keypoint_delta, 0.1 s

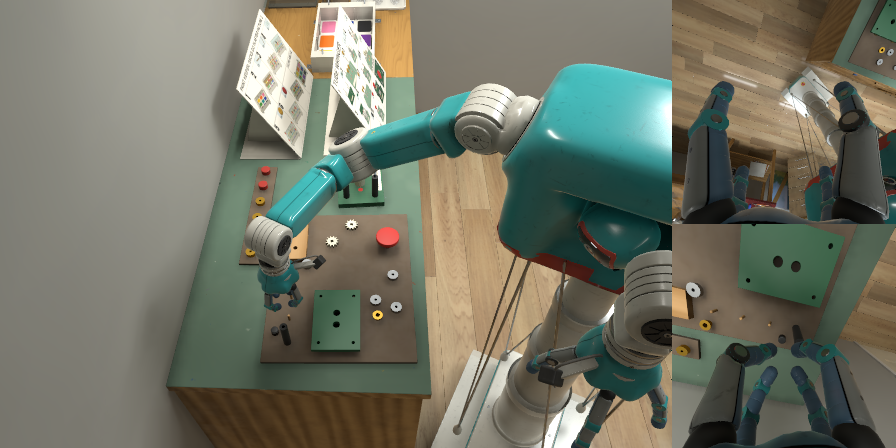R -172 1005 627, 0 100 1, -55 1 -84, 26, tips 0 -19 123, 20 0 123, 0 20 124, -20 0 123. L 275 658 263, 0 100 0, -88 0 48, 126, tips 0 73 123, 73 0 123, 0 -73 123, -73 0 123. Base. Camera 1165, -4 77 64, 100 6 0

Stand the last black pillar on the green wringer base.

R492520477495501496500500504t500499499i500500500m500500500r500500500 L500500500 B500500500
